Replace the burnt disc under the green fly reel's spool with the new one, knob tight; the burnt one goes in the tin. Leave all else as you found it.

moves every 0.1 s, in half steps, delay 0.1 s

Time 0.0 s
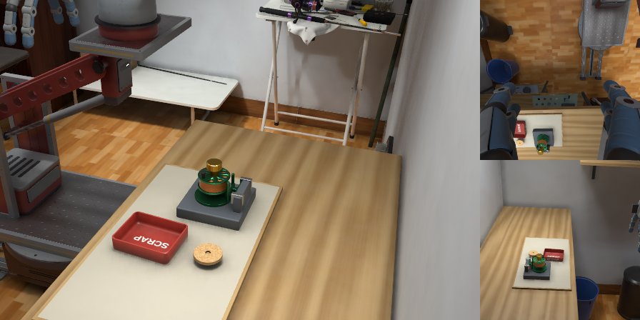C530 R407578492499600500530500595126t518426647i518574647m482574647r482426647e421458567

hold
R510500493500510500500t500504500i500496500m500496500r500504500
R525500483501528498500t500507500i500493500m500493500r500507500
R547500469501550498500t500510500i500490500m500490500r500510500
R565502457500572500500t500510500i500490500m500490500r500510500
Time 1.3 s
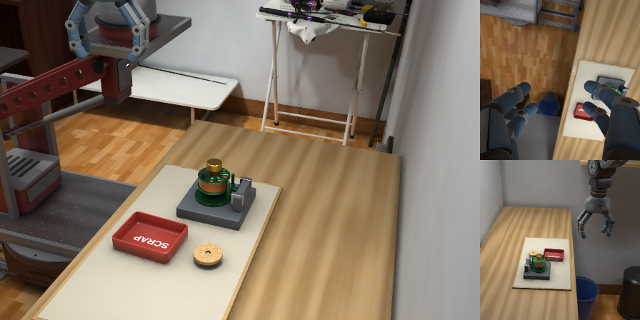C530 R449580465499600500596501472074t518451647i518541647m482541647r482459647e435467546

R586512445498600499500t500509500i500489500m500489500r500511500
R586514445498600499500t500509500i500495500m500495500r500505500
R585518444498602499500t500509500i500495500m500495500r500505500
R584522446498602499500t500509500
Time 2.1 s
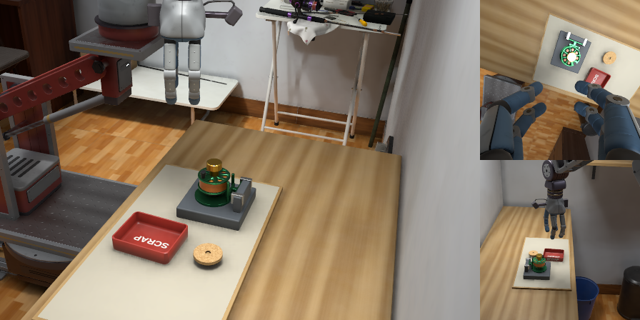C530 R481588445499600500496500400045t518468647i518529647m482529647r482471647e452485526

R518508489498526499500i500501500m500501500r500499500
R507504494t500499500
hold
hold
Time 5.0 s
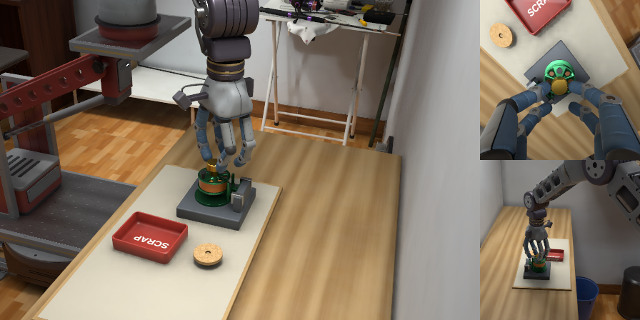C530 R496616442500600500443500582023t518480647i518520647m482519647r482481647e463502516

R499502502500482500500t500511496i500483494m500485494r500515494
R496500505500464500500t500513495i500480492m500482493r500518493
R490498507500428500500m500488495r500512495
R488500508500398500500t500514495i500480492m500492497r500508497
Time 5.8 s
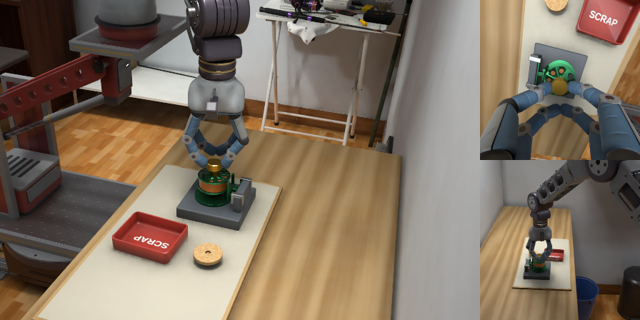C530 R491616444500600500402500482021t519482646i518518646m482506642r482494642e460500516

R484500491500378500500
R486500487500378500500
R489500486500378500500
R492500483500378500500
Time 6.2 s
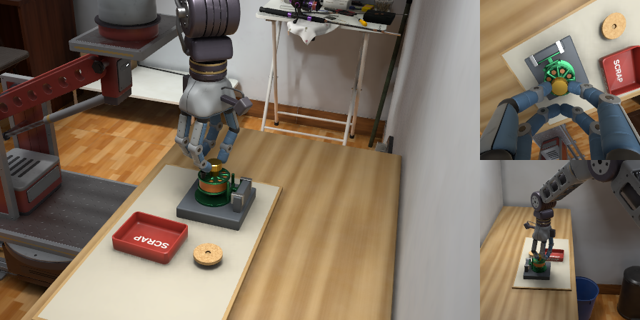C530 R488616442500600500451500413021t518482646i518519646m482506642r482494642e459500515

R497500481500378500500
R500500480500380500500
R504500482500380500500
R507500484500378500500
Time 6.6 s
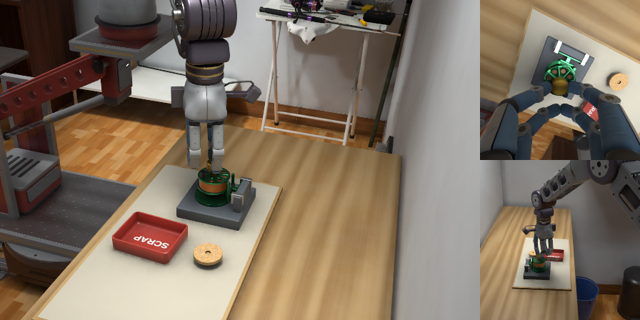C530 R487616438500600500525500403021t519482646i518518646m482506642r482494642e458502514

R513500486500378500500
R517500488500378500500
R517500492500378500500
R518500495500378500500
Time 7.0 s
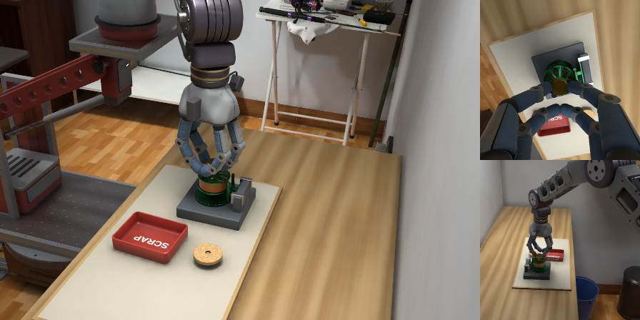C530 R490616435500600500595500468021t519482646i518518646m482506642r482494642e460506512

R518500499500378500500
R518500504500380500500
R516500507500380500500
R515500511502378501500
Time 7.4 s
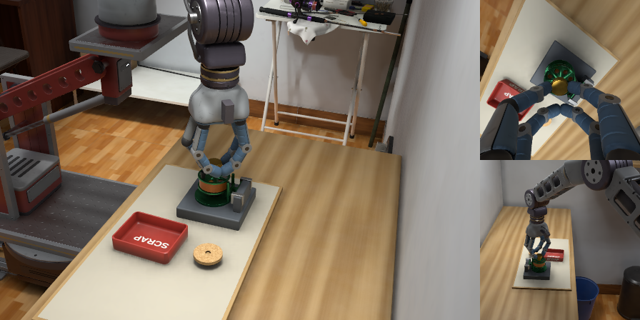C530 R494616436500600500585500552021t519482646i518518646m482506642r482494642e462507512

R513500515500378500500
R508500517500378500500
R505498518500378500500
R502500516502386501500
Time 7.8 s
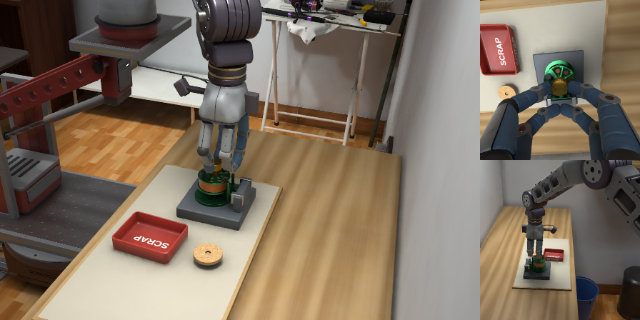C530 R496616439500600500513500599021t519482646i518518646m482506642r482494642e463505514

R500500511501428498500
R500500504501472498500
hold
R500500500
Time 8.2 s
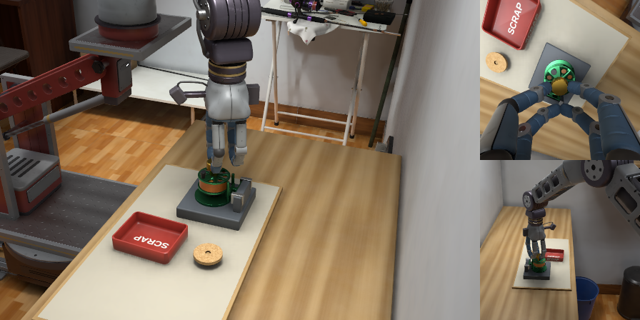C530 R496616440500600500481500598021t519482646i518518646m482506642r482494642e463504515

Rt500511497i500485495m500495498r500505498
Rt500504499i500495499m500498500r500502500
R500500500500504500500t500499500i500501500m500501500r500499500
R501500498500512500500
R500500496500526500500
R498500490499562502500t500499500i500501500m500501500r500499500
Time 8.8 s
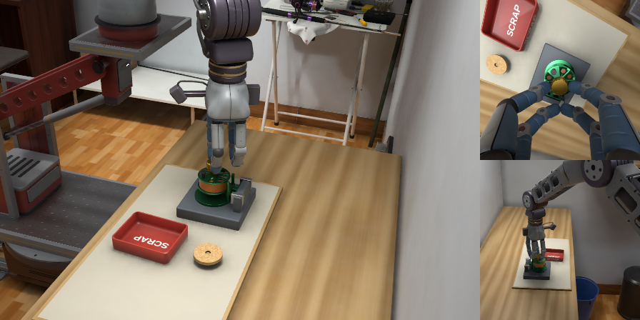C530 R496616440500600500490500600024t519480647i518520647m482507643r482493643e463504514

R498500486499600502500t500498500i500502500m500502500r500498500
R495500482500618500500t500498500m500502500r500498500
R490500482500622500500
R487500485500624500500m500508502r500492502
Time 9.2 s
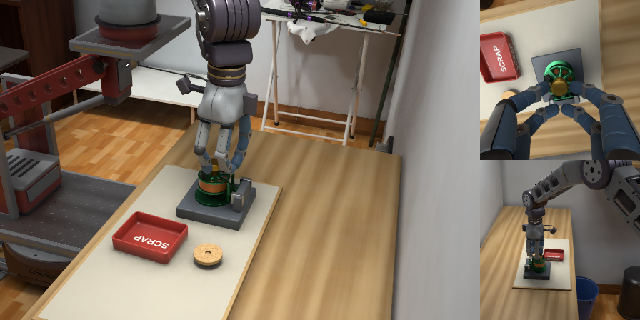C530 R495616437500600500564500577028t519478647i518522647m482509643r482491643e462506513

R485500489500624500500t500501500m500510503r500490503
R483500494500622500500m500510503r500490503
R484502497500622500500m500507502r500493502
R482500501500622500500
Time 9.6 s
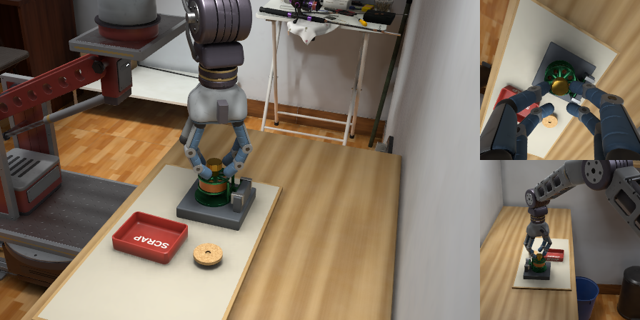C530 R492616435500600500600500499027t519479647i518522647m482519646r482481646e461507512

R482500505500624500500
R484500510500624500500
R486500511500622500500
R489500515500622500500
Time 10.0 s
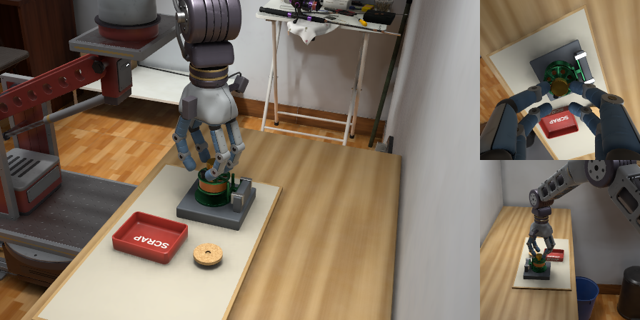C530 R489616436500600500570500429027t519479647i518522647m482521646r482479646e459505512

R493500516500622500500m500501501r500499501
R498500519500624500500
R500500520502624501500
R505500518502622501500
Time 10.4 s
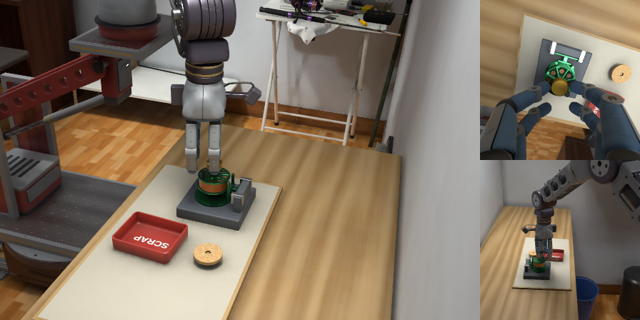C530 R488616440500600500489500401028t519479647i518522647m482522647r482478647e458502514

R508500517499622502500
R513500515499622502500
R515500511500624500500
R517500506500624500500
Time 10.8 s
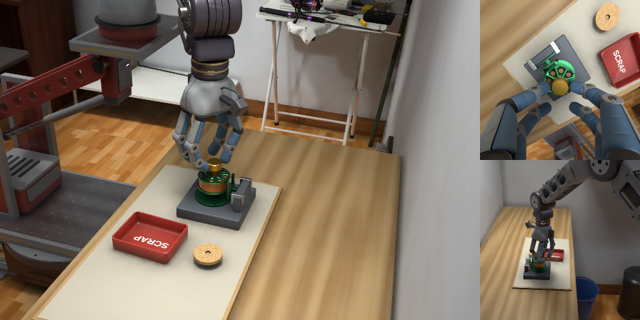C530 R490617443500600500410500455028t519479647i518522647m482522647r482478647e460500516

R518500504500622500500
R520500500500622500500
R518500495500624500500
R515500491500624500500
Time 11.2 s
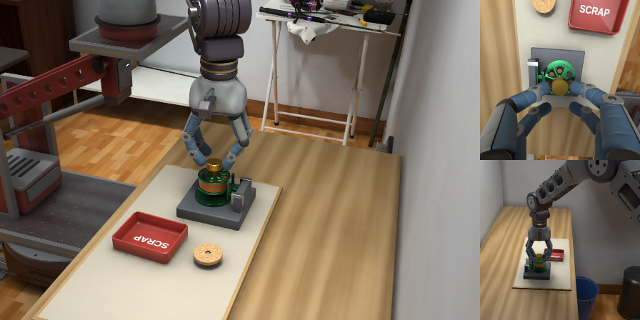C530 R494616443500600500409500542028t519479647i518522647m482522647r482478647e462501516

R514500489500614500500
R508500493500572500500
R503502497500528500500
R500500500
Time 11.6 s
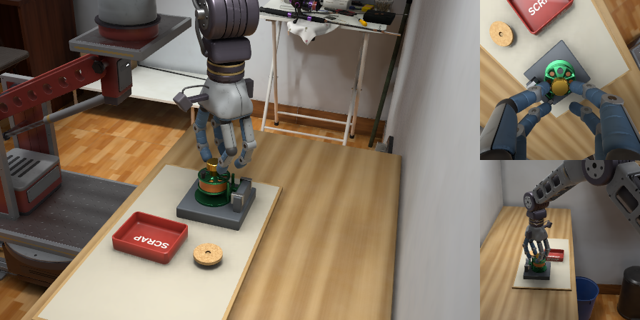C530 R496616442500600500444500583028t519479647i518522647m482522647r482478647e463503515

hold
Rt500502500i500498500m500497500r500503500
Rt500505500i500495500m500494500r500506500
R500500500500498500500t500505500
R499500502500488500500t499500500i500495500
R497500503500474500500t500505498i500493498m500494498r500506498
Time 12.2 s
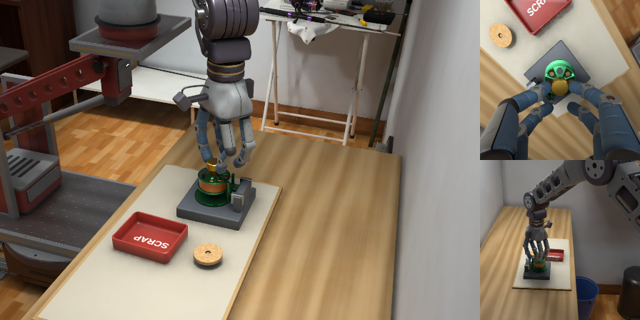C530 R496616442500600500444500583023t519481647i518520647m482518647r482482647e463503515

R492500507500438500500t500510495i500486494m500487494r500513494
R487500509500400500500t500516493i500480491m500482491r500518491
R483500508500382500500t500515494m500486493r500514493
R482500505500378500500i500480492m500491496r500509496
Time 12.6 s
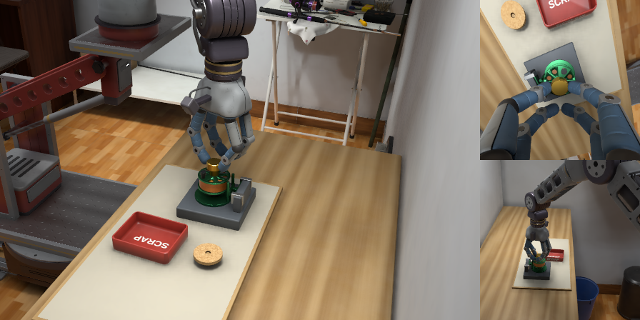C530 R494617443500600500414500551021t519482646i518519646m482507642r482493642e462501516

R482498501500378500500t500515495m500492497r500508497
R482498496500378500500
R484498493500376500500
R485500489500376500500
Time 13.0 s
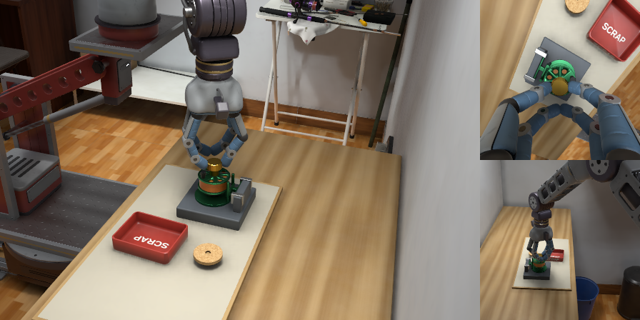C530 R490616443500600500410500456020t518482647i518519646m482506642r482494642e460500516

R489500486500378500500
R492500483500378500500
R496500480500376500500
R500500480501376498500
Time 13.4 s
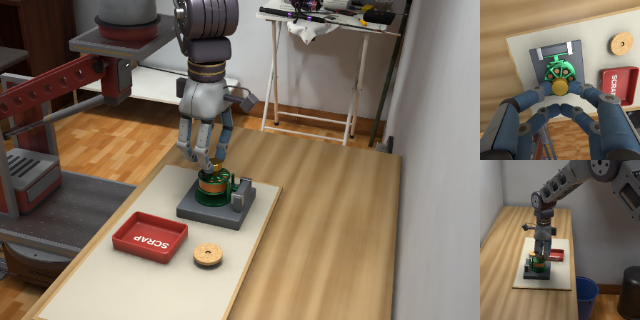C530 R487616440500600500477500403020t518482647i518519646m482506642r482494642e459502514

R504500482501378498500
R508500482500378500500
R511500485500378500500
R515500487500376500500
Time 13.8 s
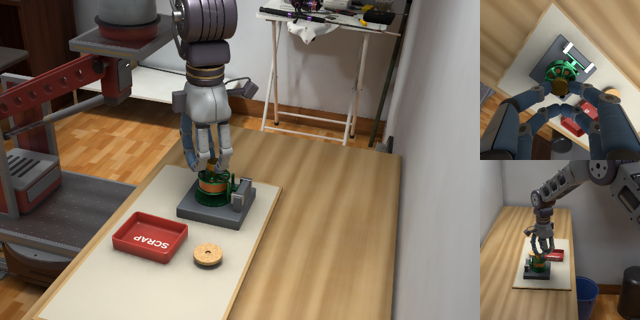C530 R488616437500600500552500414020t518482647i518519646m482506642r482494642e459504513

R518500490500376500500
R520500496500378500500
R520500500501378498500
R518500504501378498500
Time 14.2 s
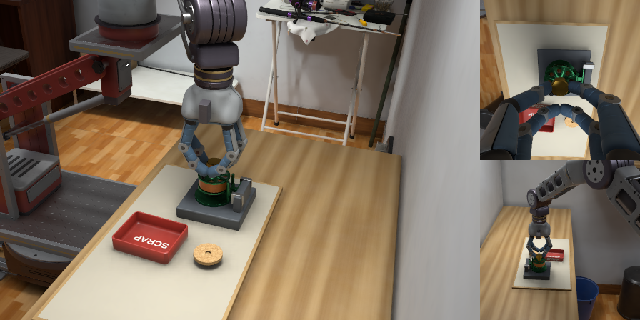C530 R492616435500600500600500497020t518482647i518519646m482506642r482494642e461507512

R518500508500378500500
R517500512500378500500
R513500515500376500500
R510500518500376500500
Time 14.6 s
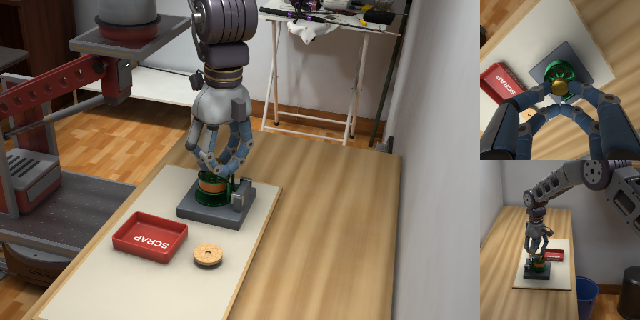C530 R495616436500600500573500568020t518482647i518519646m482506642r482494642e462507513

R505500518500378500500
R503500519502386501500
R499500513502426501500
Rt500514494i499481492m500493497r500507497
